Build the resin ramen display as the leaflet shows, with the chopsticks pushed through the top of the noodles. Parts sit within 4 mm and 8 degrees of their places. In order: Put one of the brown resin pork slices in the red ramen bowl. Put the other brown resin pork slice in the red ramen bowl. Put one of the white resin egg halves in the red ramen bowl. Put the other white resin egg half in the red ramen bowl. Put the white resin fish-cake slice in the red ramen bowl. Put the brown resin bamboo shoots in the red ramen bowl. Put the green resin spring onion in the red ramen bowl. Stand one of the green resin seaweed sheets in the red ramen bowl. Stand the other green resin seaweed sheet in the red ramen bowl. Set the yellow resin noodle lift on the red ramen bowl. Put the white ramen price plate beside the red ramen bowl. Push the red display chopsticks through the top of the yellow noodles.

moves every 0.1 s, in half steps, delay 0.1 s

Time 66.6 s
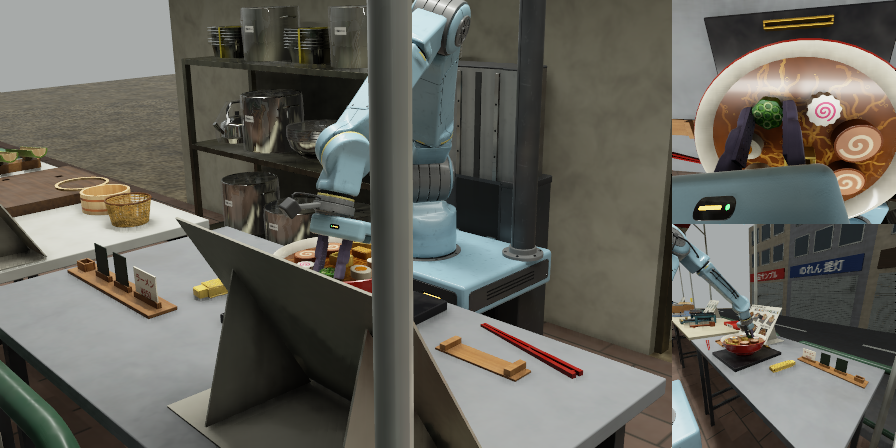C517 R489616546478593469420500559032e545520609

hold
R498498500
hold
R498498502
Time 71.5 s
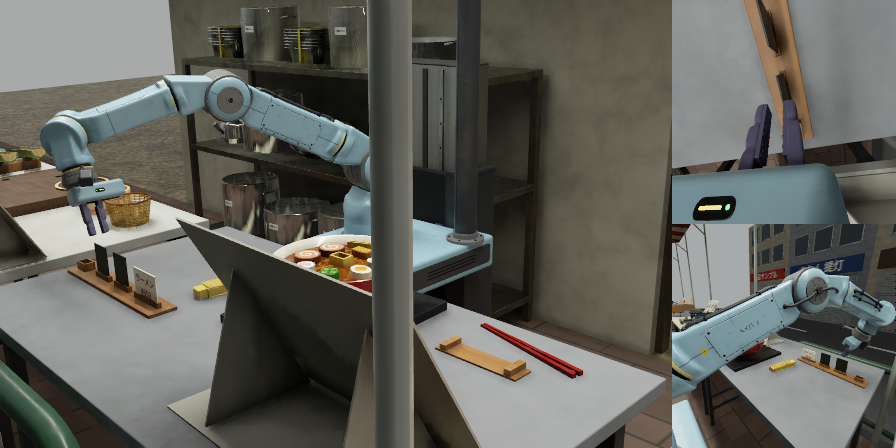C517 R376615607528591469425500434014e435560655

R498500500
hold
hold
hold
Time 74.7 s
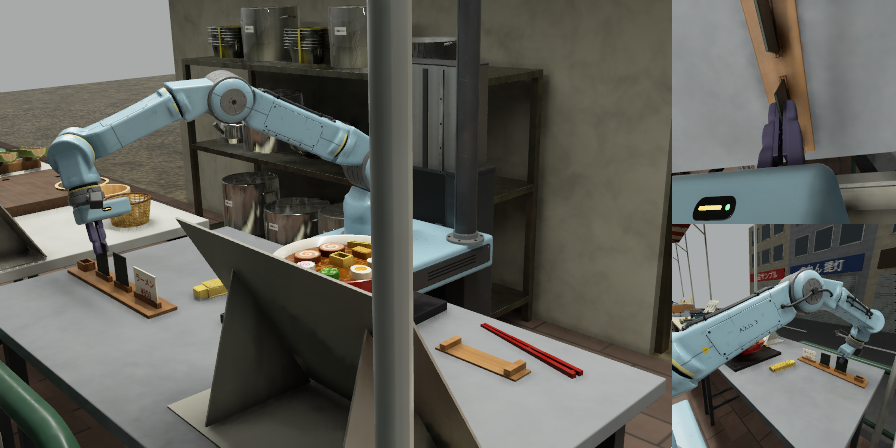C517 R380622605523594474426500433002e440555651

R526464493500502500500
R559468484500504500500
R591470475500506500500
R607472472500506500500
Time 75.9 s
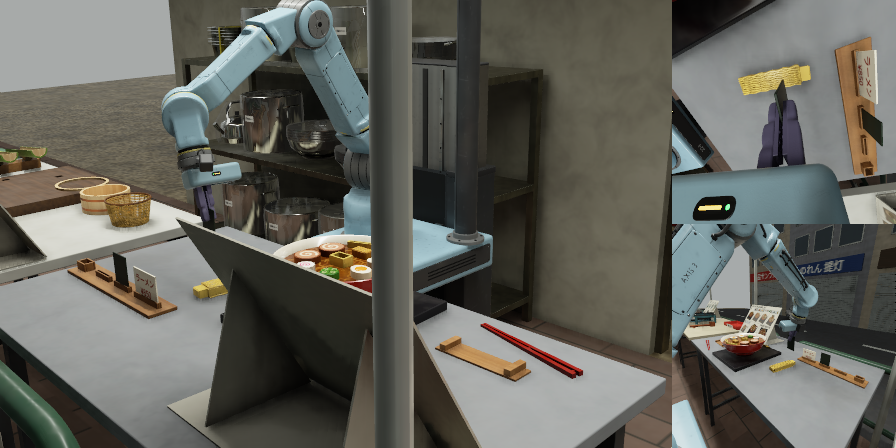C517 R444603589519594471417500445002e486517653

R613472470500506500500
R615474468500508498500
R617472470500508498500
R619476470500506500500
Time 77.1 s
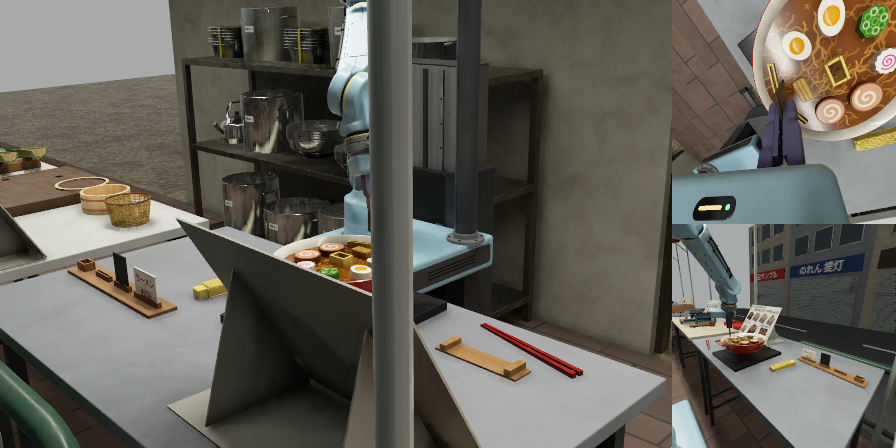C517 R517597570515594469409500458002e518510656

R518516495500502500500
R502512500
R500508500
R500508500
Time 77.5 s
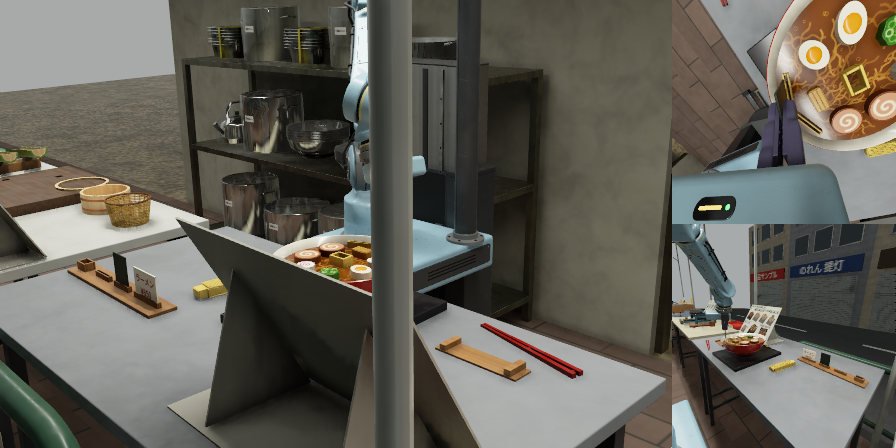C517 R519600569514594468409500459002e519511655

R498508500
hold
R500500500
hold
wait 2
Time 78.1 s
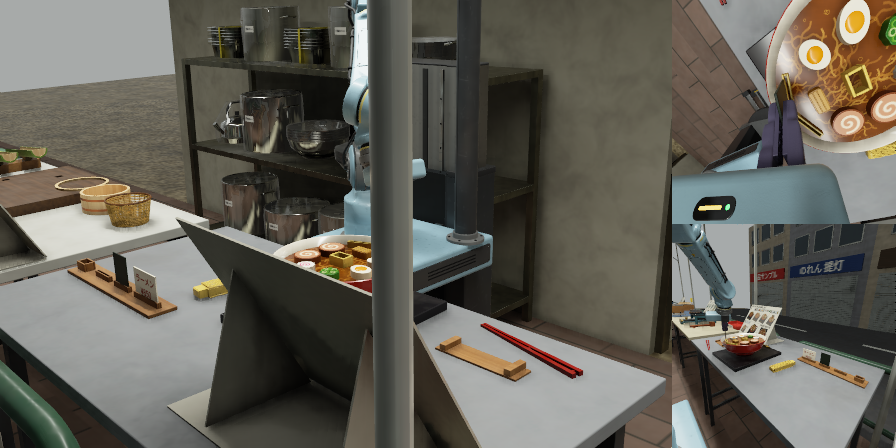C517 R519601569514594468409500459002e519511654

R500502496508500504500
R500504494516500505500
R500504492518500507500
R500504494516500507500
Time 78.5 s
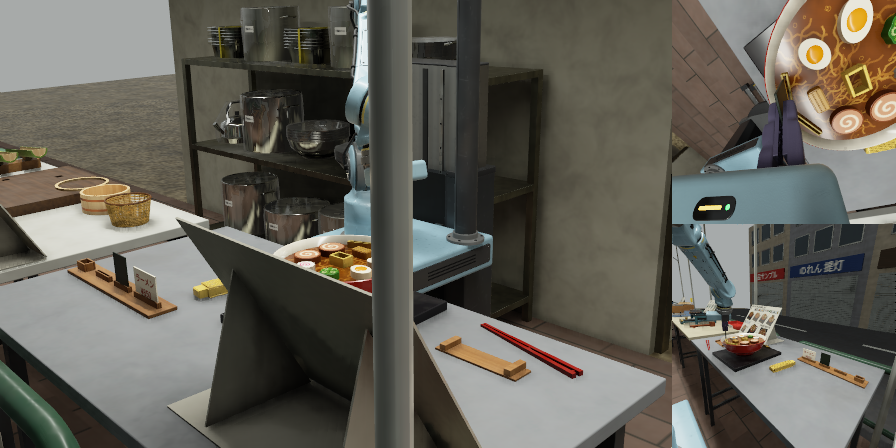C517 R519601568511597477409501459002e520513651

R502506494516500507500
R504506492512500506500
R502506494
R502506496
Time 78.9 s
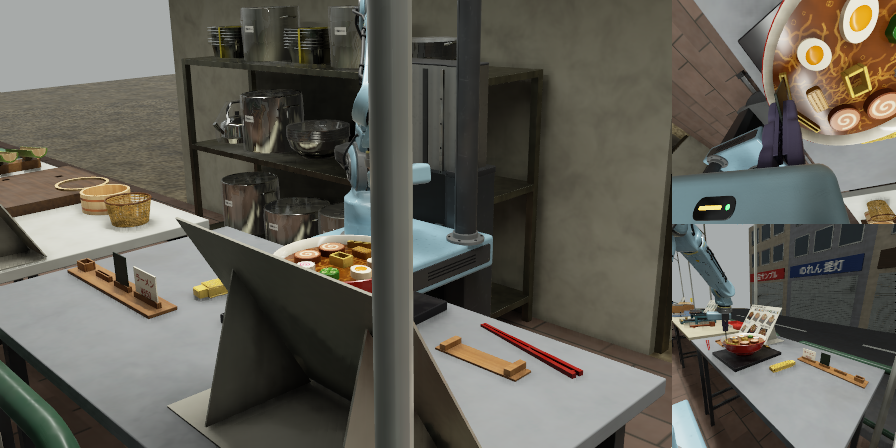C517 R520602567507599486409501459002e522515646

R502506498498500498500
R500506500494500498500
R498506504488500496500
R498506504486500492500
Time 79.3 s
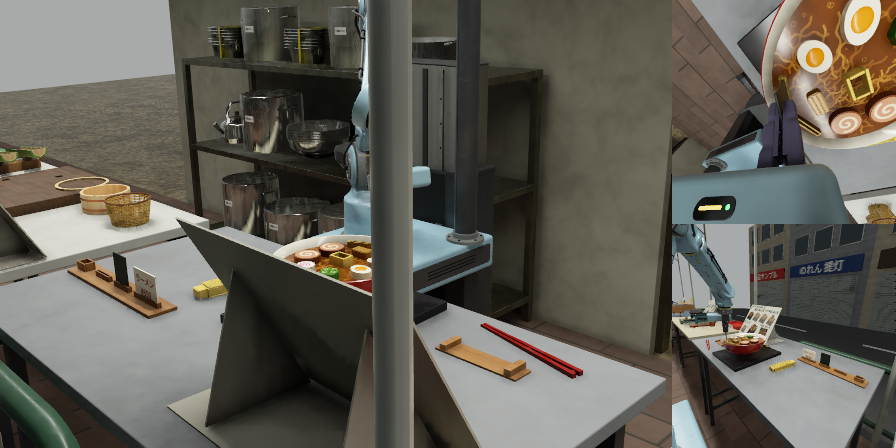C517 R520604567509598481409500459002e522515647

R498506504486500492500
R498508504488500494500
R498506504488500496500
R498508504490500494500
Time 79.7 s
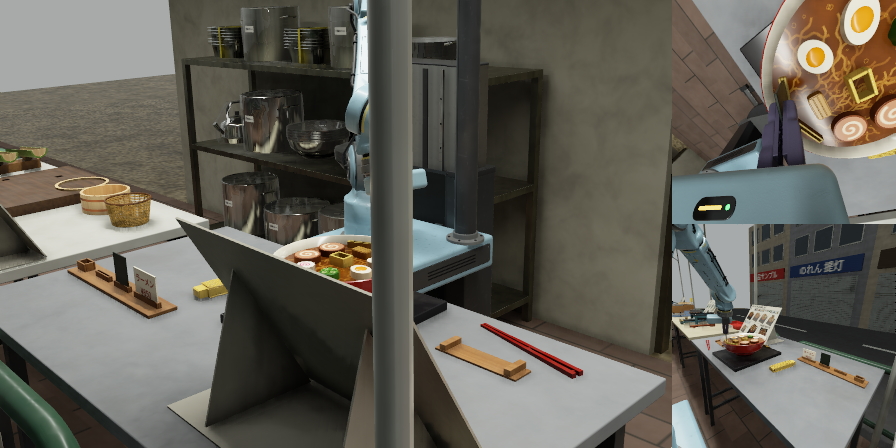C517 R519605568513595471409500459002e519513650

R498506504492500494500
hold
R500504502
hold
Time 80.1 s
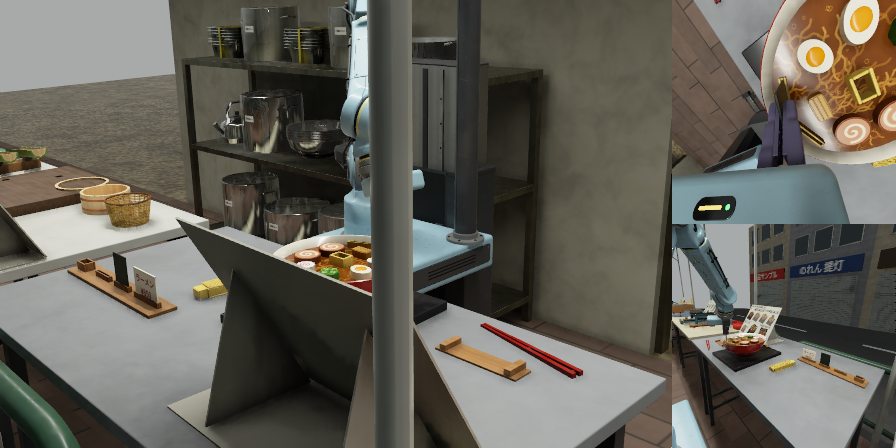C517 R519606568515593468409501459002e518512652

hold
R500502500500500500510
R500500500500500500508
hold
R498498498
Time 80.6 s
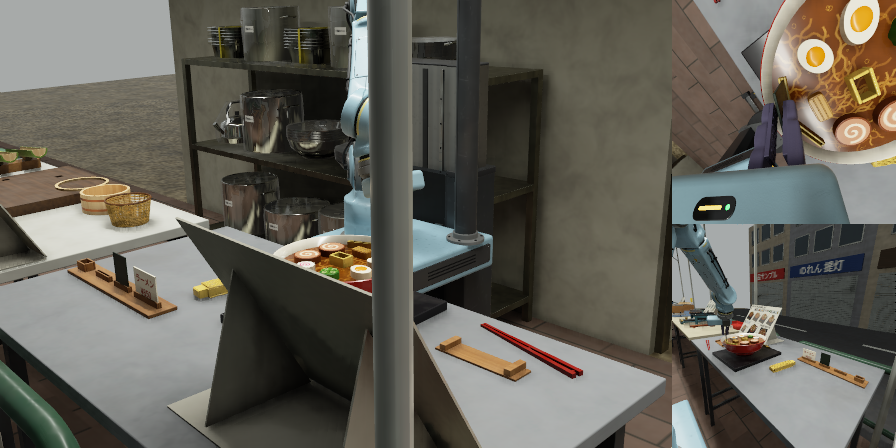C517 R519606568515593468409501459014e518512652

hold
R498498500
R498492500
R498482500
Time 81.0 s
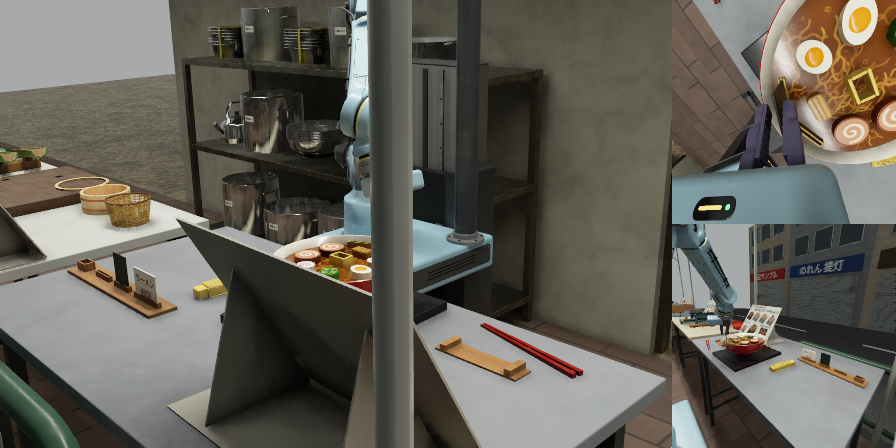C517 R519605568515593468409501459014e518512652

R500470500
R498460500
R484462503
R464470507500498500500
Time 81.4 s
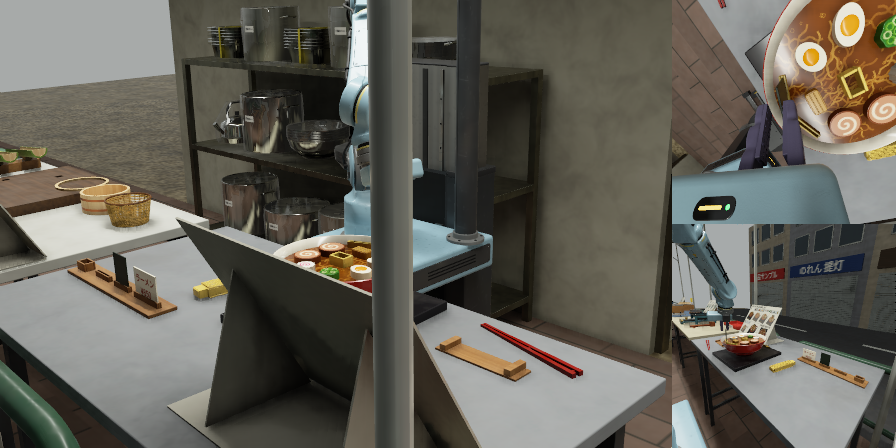C517 R518598568515593468409501459014e518510656

R430490512500494500500
R402510515500492500500
R389518520502492500500
R389518522502492502500
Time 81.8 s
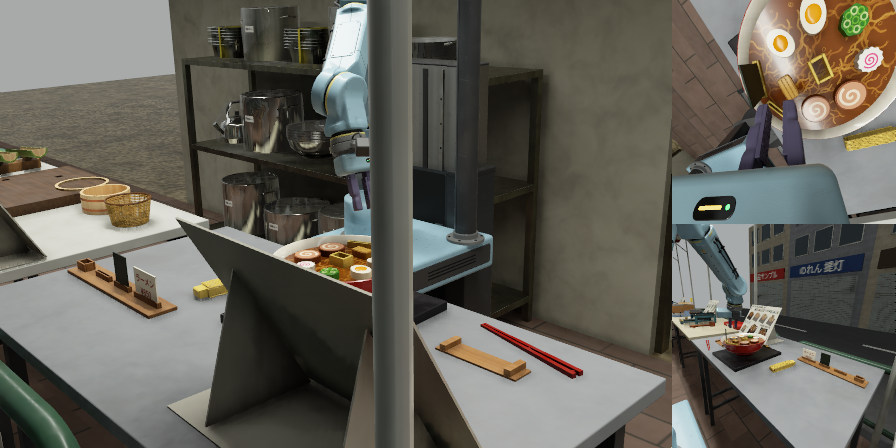C517 R501597571517593468411501455014e510511656

R389518520500492502500
R385518520500494500500
R385518522500494500500
R387518522500492500500
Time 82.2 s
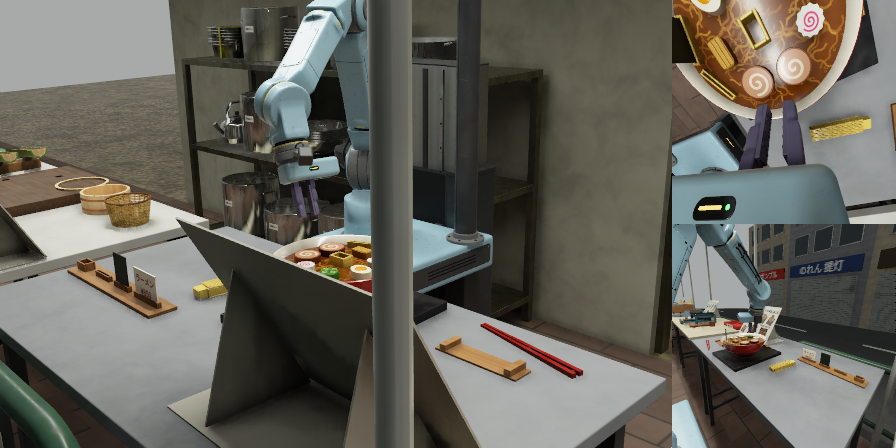C517 R476601576518594470413500450014e499513653

R387518520500492500500
R389520520500492500500
R385520522502492502500
R387518520502492502500
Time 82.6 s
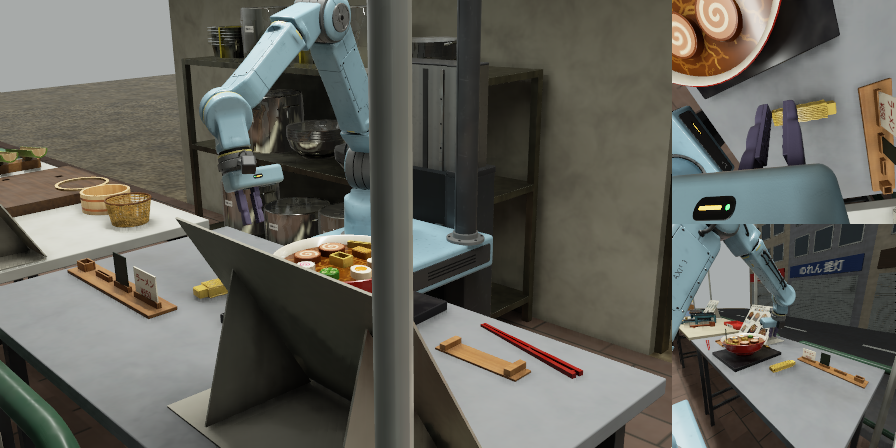C517 R451605581520594471417500445014e486519649

R389518520500492500500e426536493
R387518522500492500500
R385518522500492500500
R389518520500492502500
